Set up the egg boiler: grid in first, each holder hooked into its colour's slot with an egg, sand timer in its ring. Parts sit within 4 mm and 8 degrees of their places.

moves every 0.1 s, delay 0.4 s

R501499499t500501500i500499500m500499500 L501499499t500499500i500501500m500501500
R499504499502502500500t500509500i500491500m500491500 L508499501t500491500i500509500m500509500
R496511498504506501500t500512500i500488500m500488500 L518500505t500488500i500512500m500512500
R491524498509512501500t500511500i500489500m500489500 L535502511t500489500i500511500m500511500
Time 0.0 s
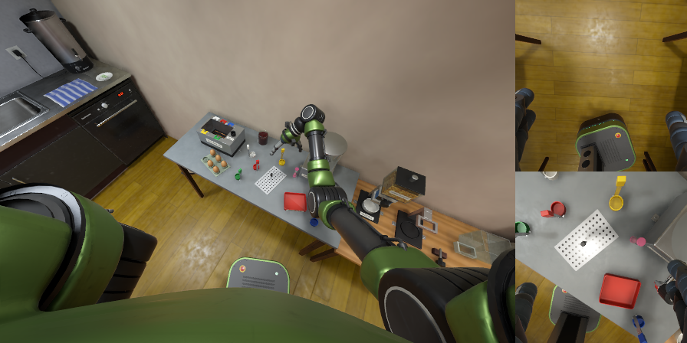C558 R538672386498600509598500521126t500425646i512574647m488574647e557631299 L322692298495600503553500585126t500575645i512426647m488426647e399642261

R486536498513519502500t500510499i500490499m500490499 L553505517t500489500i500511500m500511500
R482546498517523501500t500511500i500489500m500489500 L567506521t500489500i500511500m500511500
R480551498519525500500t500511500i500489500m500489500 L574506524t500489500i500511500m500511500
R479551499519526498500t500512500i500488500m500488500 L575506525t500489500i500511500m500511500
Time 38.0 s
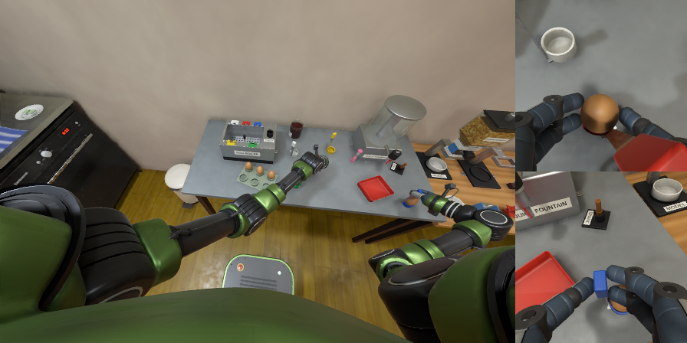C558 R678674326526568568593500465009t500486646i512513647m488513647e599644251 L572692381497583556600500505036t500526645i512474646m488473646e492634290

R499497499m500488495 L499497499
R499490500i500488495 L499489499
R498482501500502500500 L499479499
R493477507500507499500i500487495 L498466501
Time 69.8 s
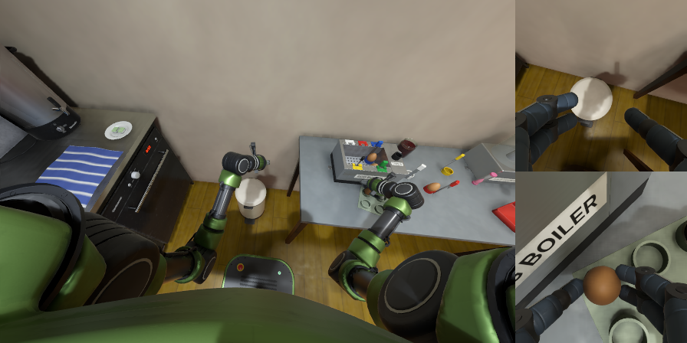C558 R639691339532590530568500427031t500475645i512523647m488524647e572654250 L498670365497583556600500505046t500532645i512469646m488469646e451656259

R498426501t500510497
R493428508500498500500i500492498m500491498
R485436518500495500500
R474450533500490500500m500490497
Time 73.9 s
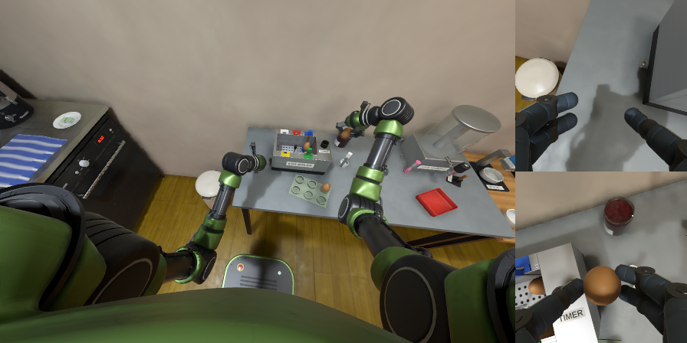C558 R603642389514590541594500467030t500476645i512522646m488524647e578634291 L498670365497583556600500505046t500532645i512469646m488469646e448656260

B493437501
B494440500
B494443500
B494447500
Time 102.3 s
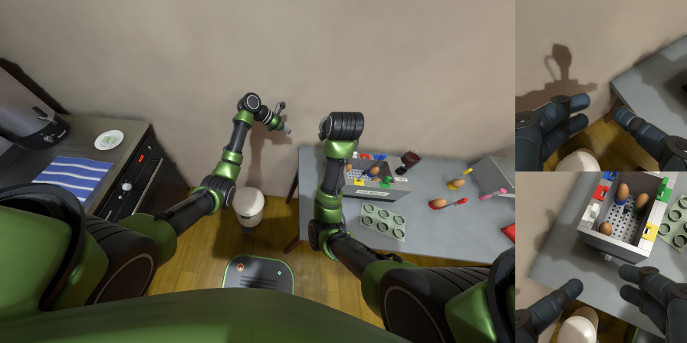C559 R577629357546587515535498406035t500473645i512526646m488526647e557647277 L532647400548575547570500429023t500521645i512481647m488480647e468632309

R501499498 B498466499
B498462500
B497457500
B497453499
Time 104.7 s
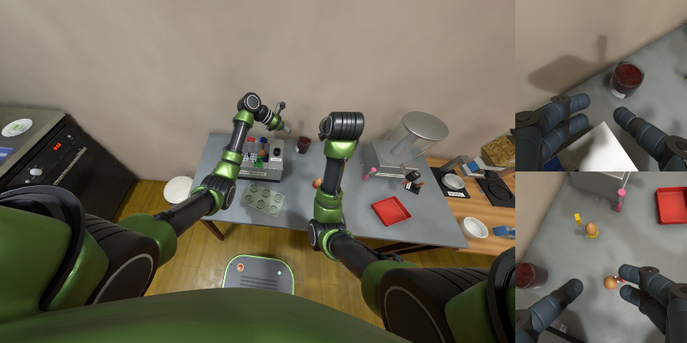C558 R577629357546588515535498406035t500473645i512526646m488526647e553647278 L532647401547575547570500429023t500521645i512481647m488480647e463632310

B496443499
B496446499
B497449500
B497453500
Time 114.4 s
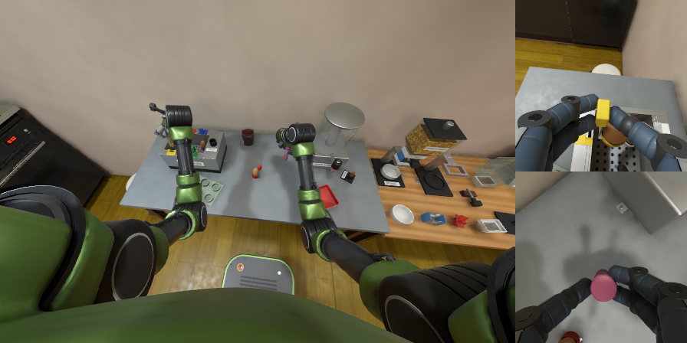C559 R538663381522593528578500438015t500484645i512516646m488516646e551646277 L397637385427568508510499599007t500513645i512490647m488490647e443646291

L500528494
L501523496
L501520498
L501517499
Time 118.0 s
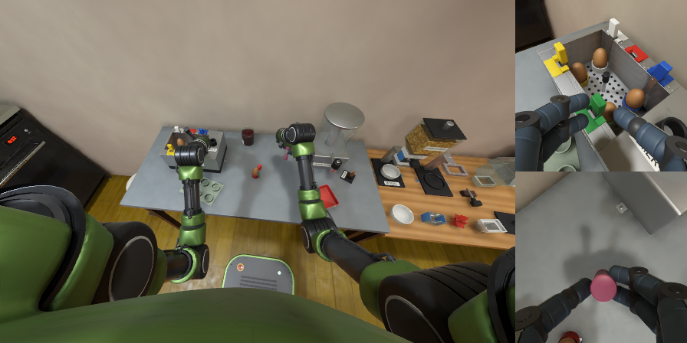C558 R538663381522593528578500438015t500484645i512516646m488516646e551646277 L431652376451567556575499566024t500521645i512480647m488480647e447656259

L560510486499540499500
L560512487499539499500
L560512487499539500500
L559513487499539500500
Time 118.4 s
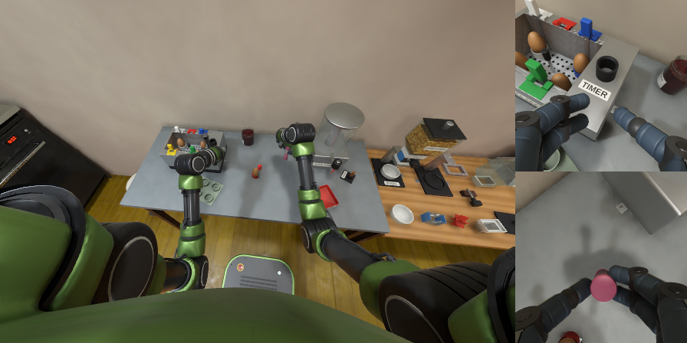C558 R538663381522593528578500438015t500484645i512516646m488516646e551646277 L453655371482567572597500524024t500521645i512480647m488480647e447657251

L559514488500539500500
L558515488500538499500
L555515489499536499500
L544517491499530500500
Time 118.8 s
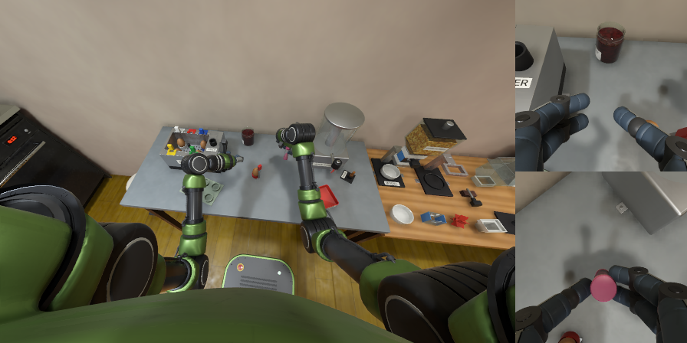C558 R538663381522593528578500438015t500484645i512516646m488516646e551646277 L475659367517568571597500477024t500521645i512480647m488480647e448657251

L531519493499522500500
L517523496500512500500
L508523497
L502517498
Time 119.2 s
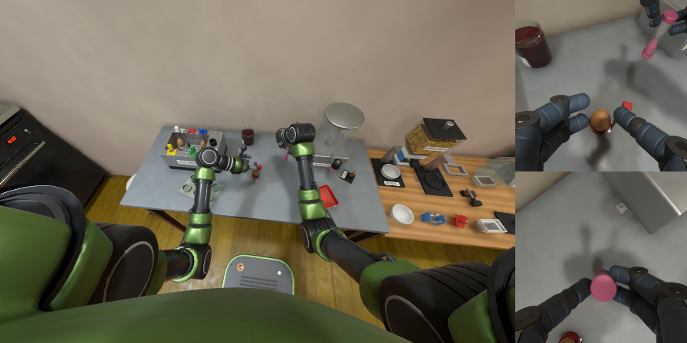C558 R538663381522593528578500438015t500484645i512516646m488516646e551646277 L496664362547568557577500436024t500521645i512480647m488480647e448656260

hold
hold
hold
hold
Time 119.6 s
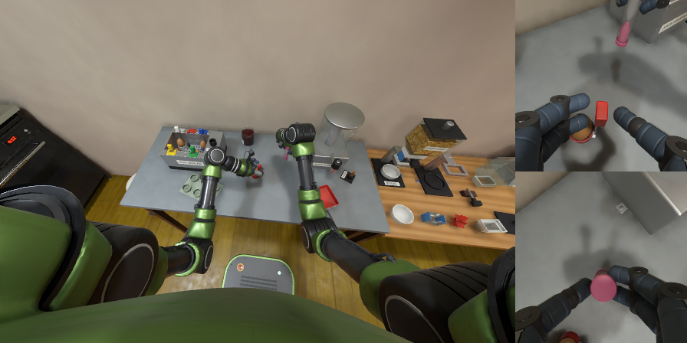C559 R538663381522593528578500438015t500484645i512516646m488516646e551646277 L503672361555568549567500426024t500521645i512480647m488480647e449655264

L501499500
L501499501t500496500i500504500m500505500
L501499501t500495500i500505500m500506500
Li500505500
Lt500495500i500505500m500506500
Lt500495500i500505500m500506500
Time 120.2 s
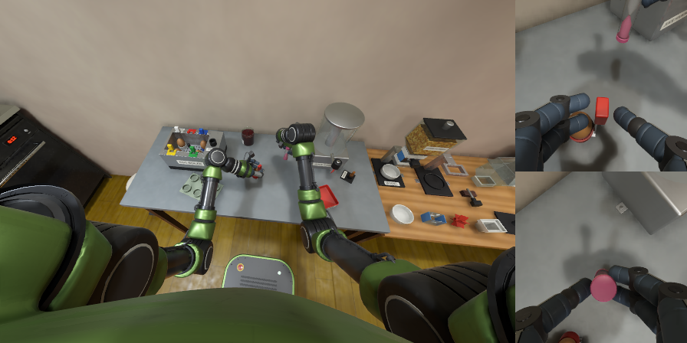C558 R538663381522593528578500438015t500484645i512516646m488516646e551646277 L503673361554568549567500426024t500521645i512480647m488480647e449656263

Li500505500m500506500
Lt500501500i500505500m500501500
Lt500497499i500502499m500503498
Lt500491497i500505498m500507497
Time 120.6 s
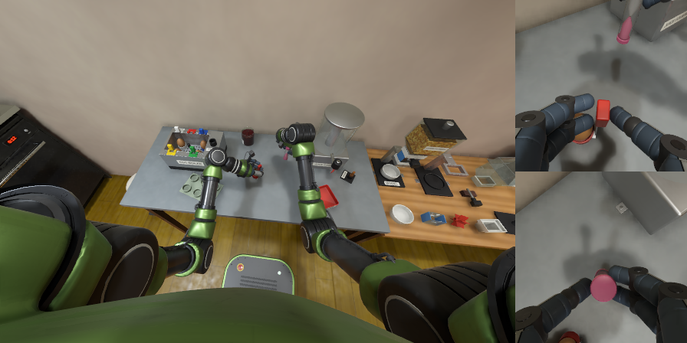C558 R538663381522593528578500438015t500484645i512516646m488516646e551646277 L503673361554568549567500426013t500516645i512485647m488486647e449655264

Lt500486494i500508496m500511496
L501497499t500485493i500510495m500512495
L500490499
L500478499i500510496
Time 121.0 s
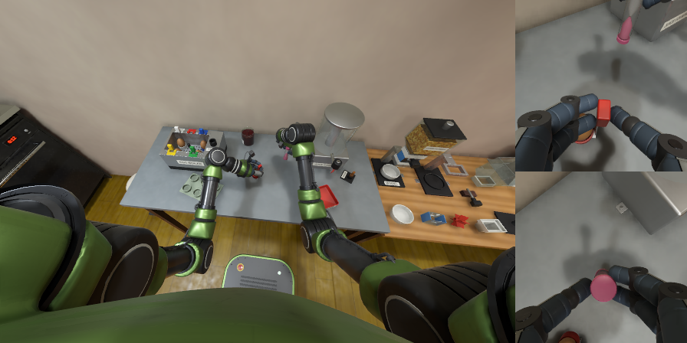C558 R538663381522593528578500438015t500484645i512516646m488516646e551646277 L503673362554568549567500426010t500516646i512489647m488489647e449655264

Rt500510497i500488496m500488496 L499461500500499500500t500487495i500511496m500513495
L496447501500497500500t500488495i500512495
L488439506500490500500
L478439511500483500500
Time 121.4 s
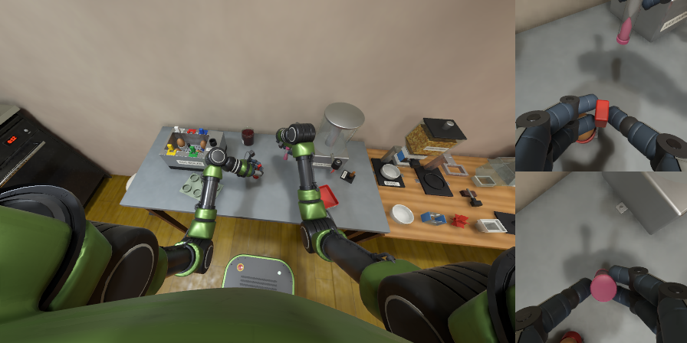C558 R538663381522593528578500438015t500484645i512516646m488516646e551646277 L503672361554568549567500426006t500512645i512488646m488489647e449655264

L467448517500473501500
Rt500512495i500491496m500490496 L459458522501466501500
L454467525501462501500
L453472527501461501500
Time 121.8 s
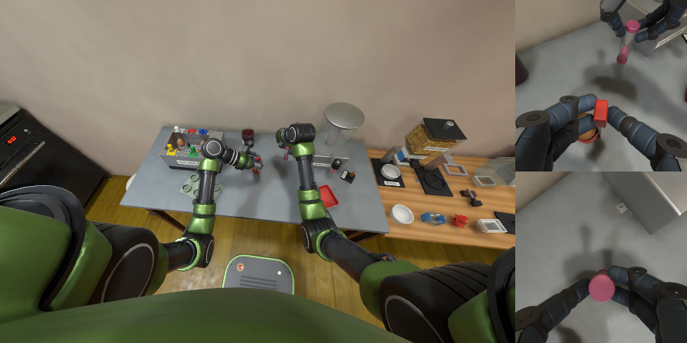C558 R538663381522593528578500438015t500483645i512515646m488515646e551646277 L501656362552568551570500429006t500512645i512488647m488489647e450655268

L453476527501460501500
L453479528501460501500
L452482528501460502500
L452483529501460502500
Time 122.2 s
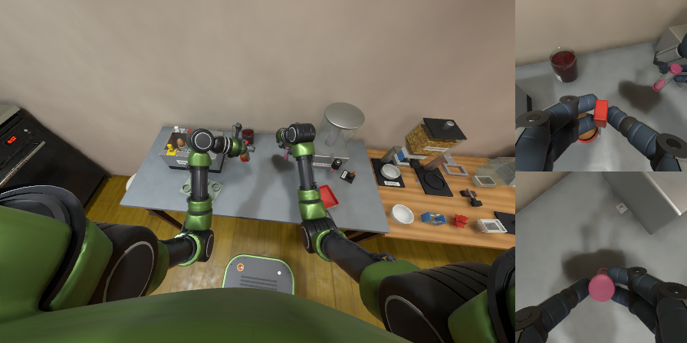C558 R538663381522593528578500438015t500483645i512515646m488515646e551646277 L487640370529569567592501460006t500512645i512488647m488489647e449654272

L452486529500460502500
L453489529500460502500
L452492529500459502500
L452494530500459502500
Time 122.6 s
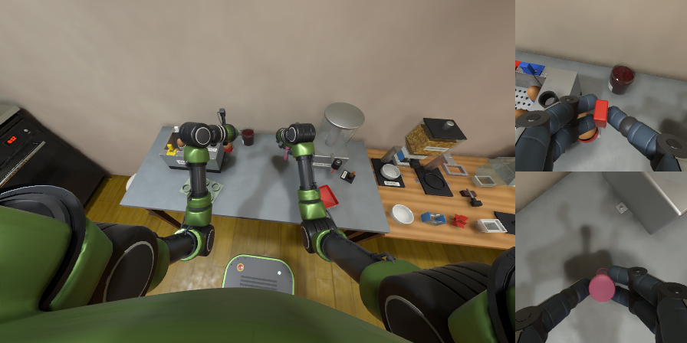C558 R538663381522593528578500438015t500483645i512515646m488515646e551646277 L469633381493569572600502507006t500512645i512488647m488489647e450653276

L452496530500460502500
L452498531499460502500
L452501530499461502500
L454503529499462502500
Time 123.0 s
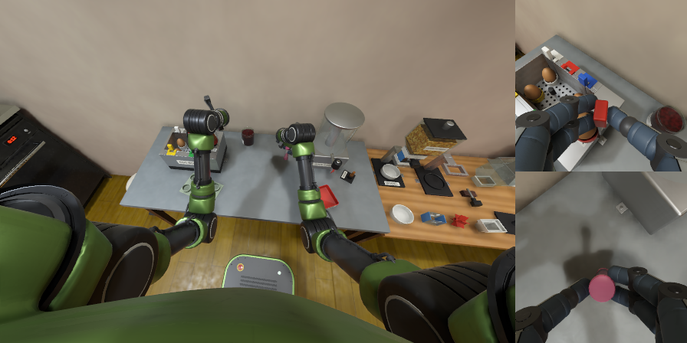C559 R538663381522593528578500438015t500483645i512515646m488515646e551646277 L453629390463569562587503548006t500512645i512488647m488489647e452649286

L460505525499467501500
L467507520500474501500
L478513513500483501500
L488517506500490501500
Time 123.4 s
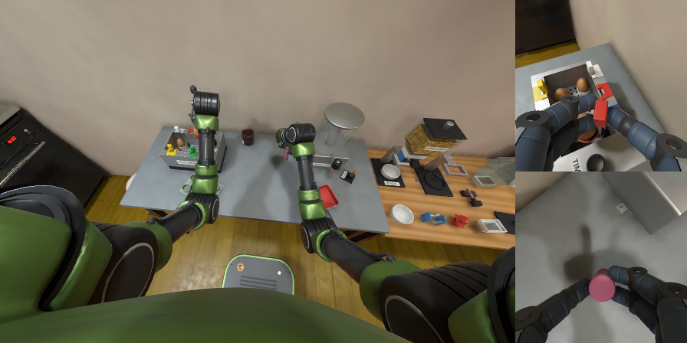C559 R538663381522593528578500438015t500483645i512515646m488515646e551646277 L435628401437569536553505584006t500512645i512488647m488489647e453641301

L495514502
hold
hold
hold
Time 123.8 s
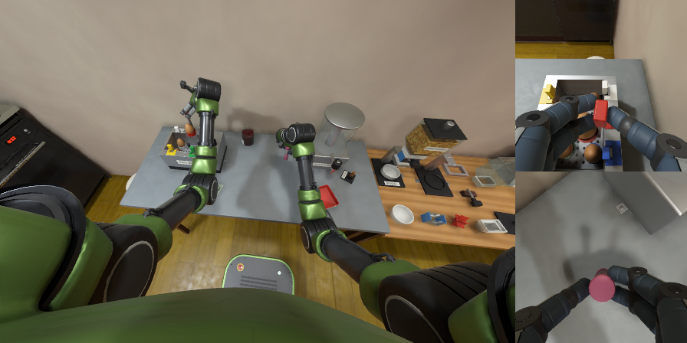C559 R538663381522593528578500438015t500483645i512515646m488515646e551647276 L420631410428569507515506599006t500512645i512488647m488489647e452632312

L500505499497497500500
L499511500495494500500
L500515500495494500500
L500516500
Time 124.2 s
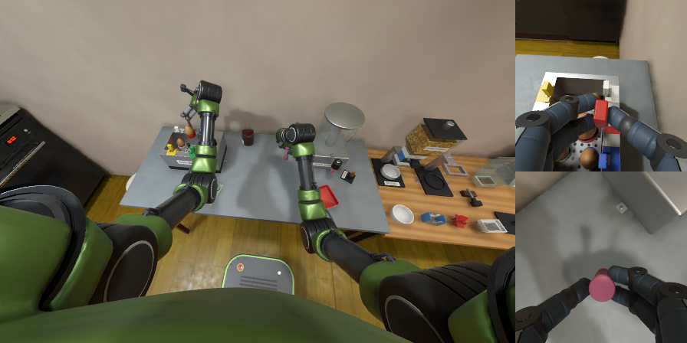C559 R538663381522593528578500438015t500483645i512515646m488515646e551647276 L419635411427568504511506599006t500512645i512488647m488489647e452632312

L500516502
L499516503
L494516503
L490517502
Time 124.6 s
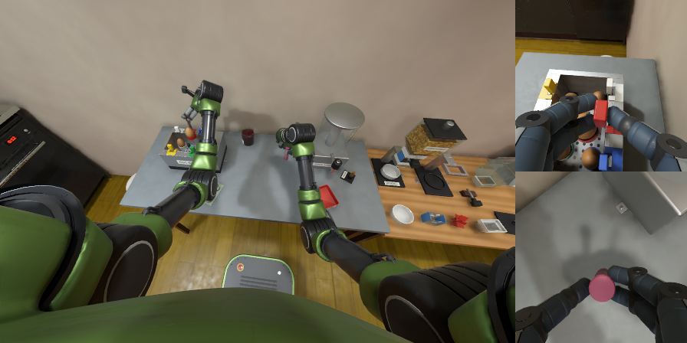C559 R538663381522593528578500438015t500483645i512515646m488515646e551646276 L419638411427568497506510599006t500512645i512488647m488489647e452630314

L487517502
L488516501
L492515500t500489496m500514494
L497515499
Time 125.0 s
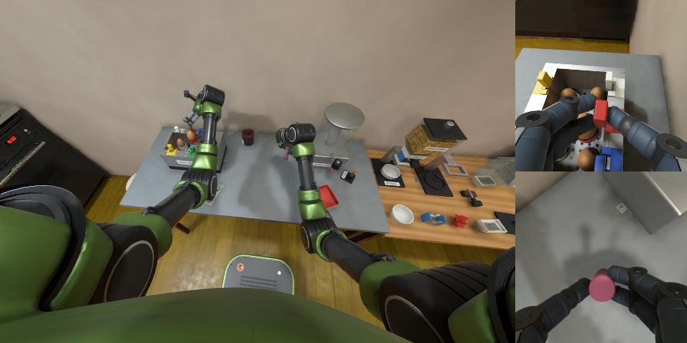C559 R538663381522593528578500438015t500483645i512515646m488515646e551647276 L418644412427568496505511599006t500512645i512488647m488489647e452630314

L500515499
L501515499
L501515499
L500515498
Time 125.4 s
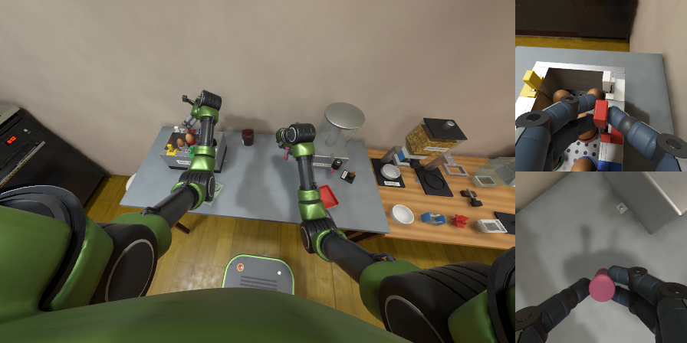C559 R538663381522593528578500438015t500483645i512515646m488515646e551647276 L414651413427568496505511599006t500512645i512488647m488489647e450631313

L500514498
L500512498
L500507498
hold
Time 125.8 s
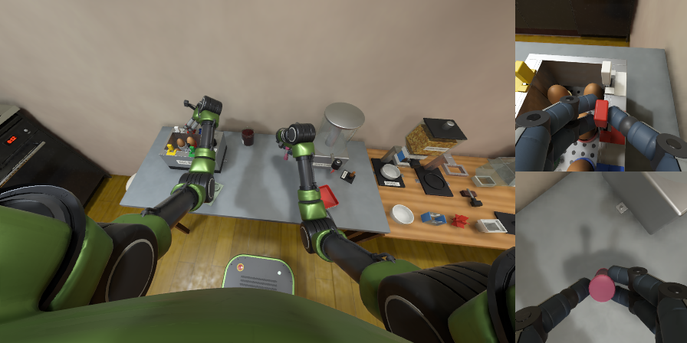C559 R538663381522593528578500438015t500483645i512515646m488515646e551647276 L413657413427568496505511599007t500513645i512489647m488490647e450632312

hold
L501500498
Lt500491497i500509496m500510496
Lt500497499i500503499m500503499
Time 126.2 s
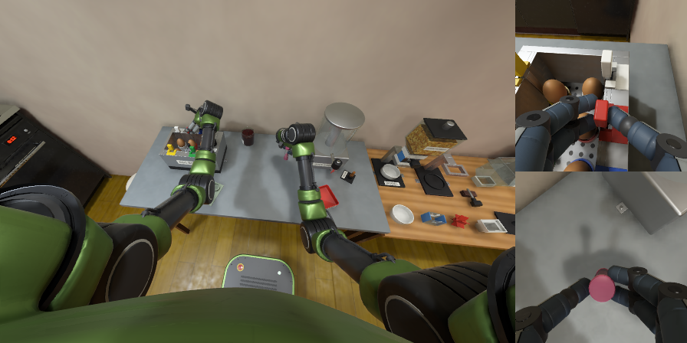C559 R538663381522593528578500438015t500483645i512515646m488515646e551647276 L413661413427568496505511599007t500513645i512489647m488490647e450633311

L501500499t500501500i500499500m500499500
Lt500502500i500498500m500498500
Lt500503500i500497500m500497500
Lt500504500i500496500m500496500
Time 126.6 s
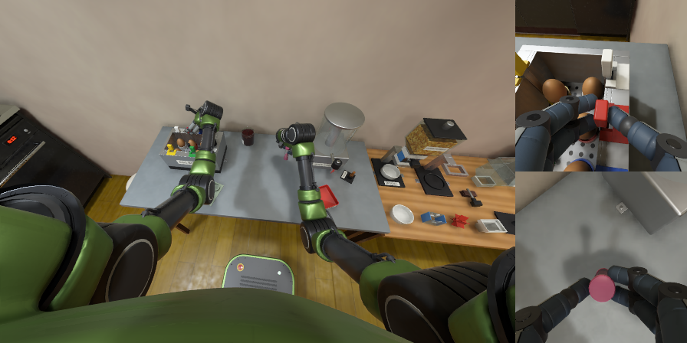C559 R538663381522593528578500438015t500483645i512515646m488515646e551647276 L413661413427568496505511599007t500513645i512488647m488490647e450633311

Lt500507500i500494500m500492500
Lt500504500m500493499
Lm500496499
hold
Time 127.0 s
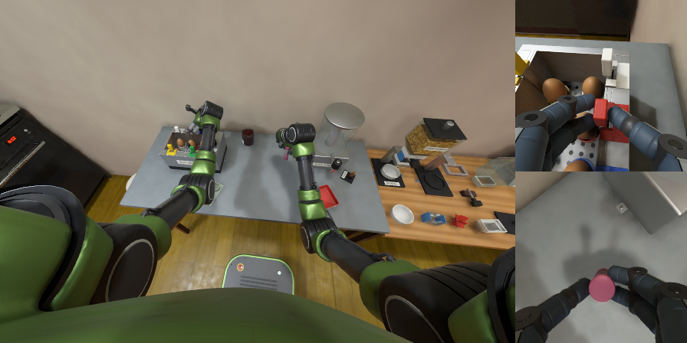C559 R538663381522593528578500438015t500483645i512515646m488515646e551646276 L413662413427568496505511599011t500515645i512486647m488487647e450633311

R499498499 L501497498
R493495500500499500500 L501490498
R484490501500498500500 L500481497500501500500
R471482502500495500500 L496469492501504499500
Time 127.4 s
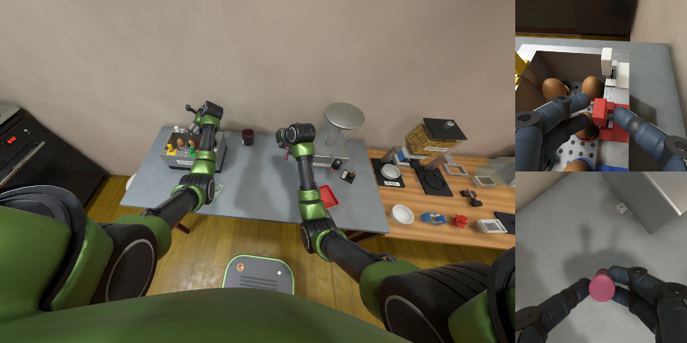C559 R538663381522593528578500438015t500483645i512515646m488515646e551646276 L413662413427568496505511599023t500520645i512480647m488481647e450633311

R459475504500493500500 L491463484502508499500t500505500i500496500m500496500
R446469506500490500500 L484464472503513498500t500513500i500488500m500487500
R437467507499489500500 L478468462503518497500t500521500i500480500m500479500
R432467507499488500500 L472472453503522496500t500519500i500480500m500480500
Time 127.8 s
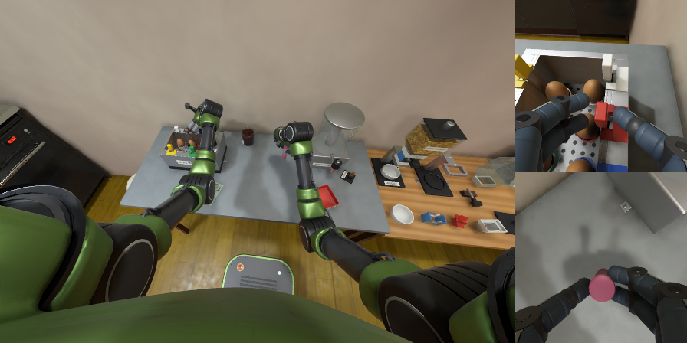C559 R534661381522594528579500439015t500483645i512515646m488515646e550646277 L413658412427568497506511599023t500520645i512480647m488481646e450633311

R429470507499488500500 L470472450503524495500
R428474507499487500500 L471472450503525495500
R428477508500487500500 L474474454503523496500
R428480509500487500500 L480479463502518497500
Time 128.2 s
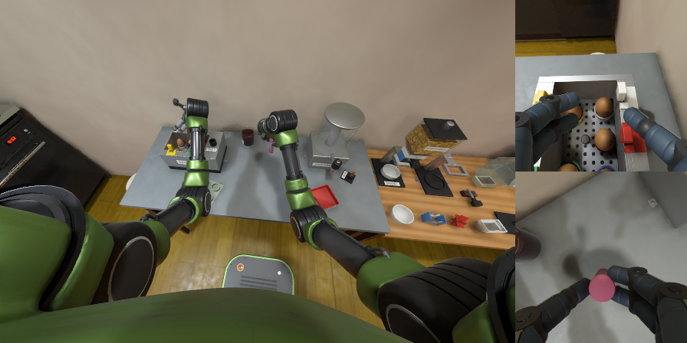C559 R515650384518594530586499449015t500483645i512515646m488515646e543641285 L408646403430571512524507597051t500535646i512467647m488467647e446640302

R427483509500487500500 L486485474501513497500
R426486508499487500500 L493491485
R427490508499487500500t500512495i500491497 L497496493500503499500
R432493507500487501500
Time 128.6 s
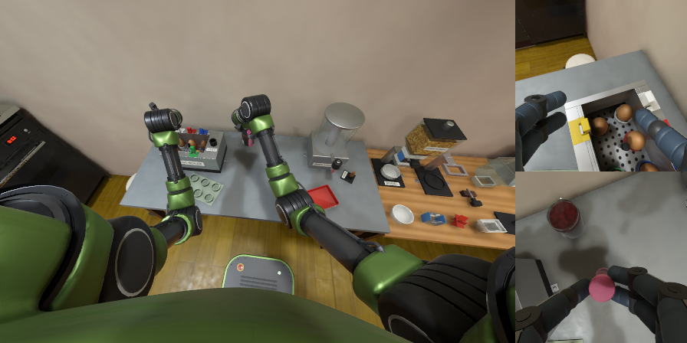C558 R489642388515594531593498463015t500483645i512515646m488515646e531631294 L398637387441573534551502586069t500544645i512457647m488457647e439648288

R440496506500489501500
R453498504500491501500
R467499503500494501500
R483499501
